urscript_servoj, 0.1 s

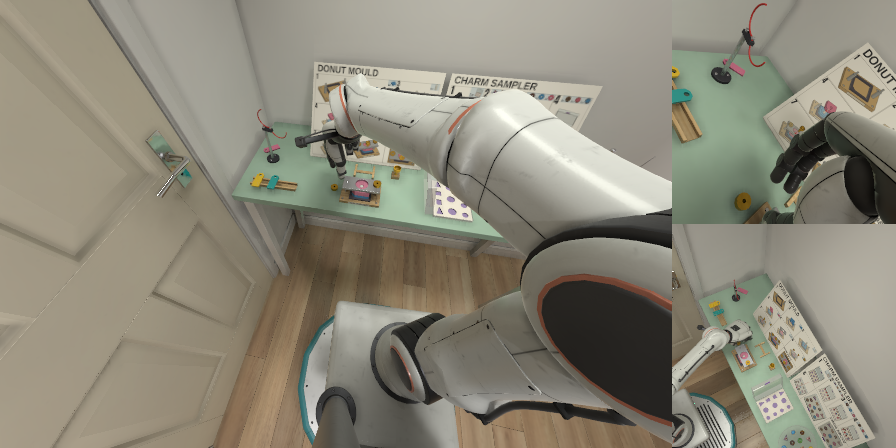R joints -27 -6 117 -25 39 4, 536 227 103, 3 -10 -99, 93 36 -1, 32, tips 21 40 177, 34 94 178, 9 93 178, -14 58 94, -30 56 85. Torso joints 330. Base. Camera 10 166 584, 55 7 -83, 13 -99 0
servoj([-0.4791, -0.1109, 2.0462, -0.4363, 0.6890, 0.0654])
rq_move(195)
set_thumb([0.021, 0.040, 0.177])
set_index([0.034, 0.094, 0.178])
set_middle([0.009, 0.093, 0.178])
set_ring([-0.014, 0.058, 0.094])
set_little([-0.030, 0.056, 0.085])
set_torso([0.330])
set_base([0.000, 0.000, 0.0000])

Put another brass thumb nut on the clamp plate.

servoj([-0.5447, -0.0491, 2.0553, -0.6015, 0.6602, 0.3307])
rq_move(196)
set_index([0.034, 0.093, 0.178])
set_base([0.000, 0.000, -0.0001])
